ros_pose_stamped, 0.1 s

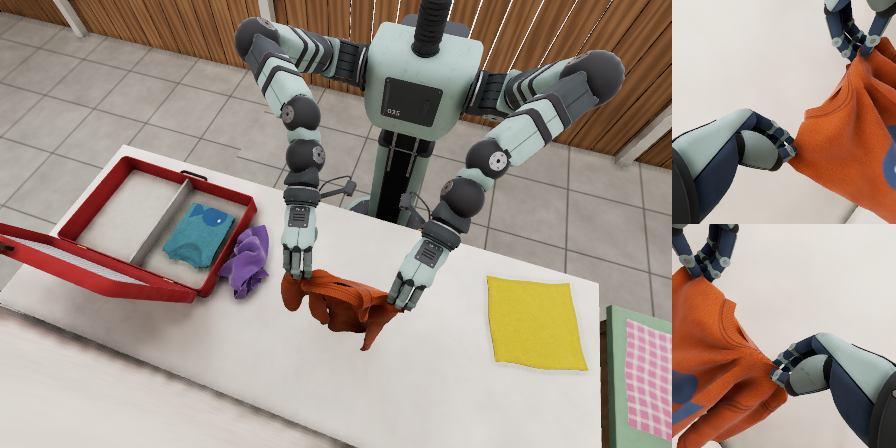R 666 -68 488, 48 13 -87, 84 22 50, 0, tips 15 36 102, 19 49 105, 3 48 105, -10 43 102. L 659 100 487, 49 -12 -87, -84 20 -50, 0, tips 13 -37 102, 17 -49 106, 3 -45 104, -11 -43 102. Base. Camera 868 66 1082, -45 -17 -87, -34 94 0
right_pose: {position: {x: 0.6664, y: -0.0679, z: 0.4877}, orientation: {x: 0.590, y: 0.765, z: 0.207, w: 0.155}}
right_gripper: {position: 0.0000}
right_thumb: {thumb_x: 0.0145, thumb_y: 0.0363, thumb_z: 0.1020}
right_index: {index_x: 0.0191, index_y: 0.0491, index_z: 0.1051}
right_middle: {middle_x: 0.0027, middle_y: 0.0484, middle_z: 0.1052}
right_ring: {ring_x: -0.0104, ring_y: 0.0431, ring_z: 0.1022}
left_pose: {position: {x: 0.6594, y: 0.0999, z: 0.4875}, orientation: {x: -0.599, y: 0.758, z: -0.204, w: 0.160}}
left_gripper: {position: 0.0000}
left_thumb: {thumb_x: 0.0133, thumb_y: -0.0371, thumb_z: 0.1022}
left_index: {index_x: 0.0169, index_y: -0.0494, index_z: 0.1056}
left_middle: {middle_x: 0.0030, middle_y: -0.0453, middle_z: 0.1042}
left_ring: {ring_x: -0.0107, ring_y: -0.0427, ring_z: 0.1024}
base: {forward: 0.0000, left: 0.0000, turn_left: 0.000}

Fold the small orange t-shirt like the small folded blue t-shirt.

right_pose: {position: {x: 0.6947, y: -0.0628, z: 0.4670}, orientation: {x: 0.586, y: 0.768, z: 0.210, w: 0.152}}
right_thumb: {thumb_x: 0.0148, thumb_y: 0.0511, thumb_z: 0.0951}
right_index: {index_x: 0.0169, index_y: 0.0369, index_z: 0.0999}
right_middle: {middle_x: 0.0034, middle_y: 0.0417, middle_z: 0.1021}
right_ring: {ring_x: -0.0104, ring_y: 0.0431, ring_z: 0.1021}
left_pose: {position: {x: 0.6857, y: 0.1058, z: 0.4668}, orientation: {x: -0.602, y: 0.755, z: -0.203, w: 0.160}}
left_thumb: {thumb_x: 0.0155, thumb_y: -0.0520, thumb_z: 0.0950}
left_index: {index_x: 0.0166, index_y: -0.0346, index_z: 0.0995}
left_middle: {middle_x: 0.0036, middle_y: -0.0418, middle_z: 0.1026}
left_ring: {ring_x: -0.0107, ring_y: -0.0426, ring_z: 0.1024}
base: {forward: -0.0001, left: 0.0000, turn_left: 0.000}
